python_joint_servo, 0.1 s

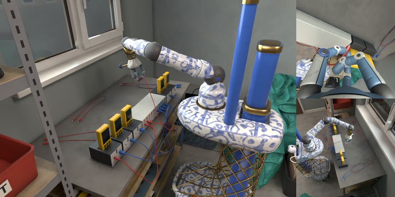R joints -33 65 -77 76 51 90 55, 559 -66 965, -20 -10 -97, -5 -99 12, 12, tips 0 -6 141, -18 -10 95, -8 13 147. Torso joints 529. Base. Camera -111 1057 1501, 42 -78 -47, -89 -46 -4
arm.servo_j([-0.577, 1.137, -1.350, 1.332, 0.887, 1.572, 0.958])
arm.gripper.move(0.012)
arm.move_thumb(0.000, -0.006, 0.141)
arm.move_index(-0.018, -0.010, 0.095)
arm.move_middle(-0.008, 0.013, 0.147)
torso.move(0.529)
base.move(0.000, 0.000, 0.000)

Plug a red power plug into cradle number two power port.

arm.servo_j([-0.618, 1.027, -1.415, 1.348, 0.861, 1.608, 0.922])
arm.gripper.move(0.009)
arm.move_thumb(0.000, 0.007, 0.132)
arm.move_middle(0.002, -0.010, 0.136)
